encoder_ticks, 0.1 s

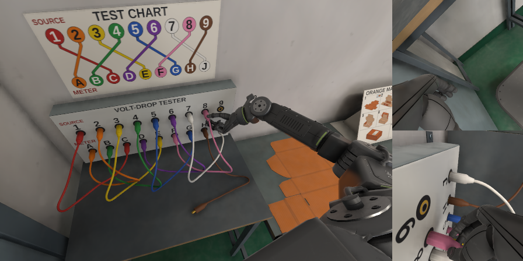R joints 24 60 -31 86 108 -47 129, 569 -308 1081, 69 72 2, -8 10 -99, 9, tips 11 28 104, 20 52 106, 4 49 105, -8 35 47, -18 35 43. L joints -52 5 0 114 0 -46 0, 122 222 793, -34 7 -94, -94 4 34, 81, tips 13 10 103, 18 -89 104, 3 -90 105, -11 -90 102, -24 -88 86. Torso joints 904. Base. Head -26 47. Camera 120 -36 1574, 62 -30 -73, -43 -90 0
2316,2725,1692,3023,3276,1508,3512,9,11,28,104,20,52,106,4,49,105,-8,35,47,-18,35,43,1458,2102,2047,3350,2049,1530,2052,81,13,10,103,18,-89,104,3,-90,105,-11,-90,102,-24,-88,86,904,0,0,2048,1755,2583

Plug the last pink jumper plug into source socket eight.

2352,2698,1684,2979,3267,1487,3503,0,17,47,97,18,39,101,4,40,101,-9,36,47,-18,35,43,1461,2102,2047,3349,2049,1526,2052,81,13,10,103,18,-89,104,3,-90,105,-11,-90,102,-24,-88,86,904,0,0,2048,1756,2582
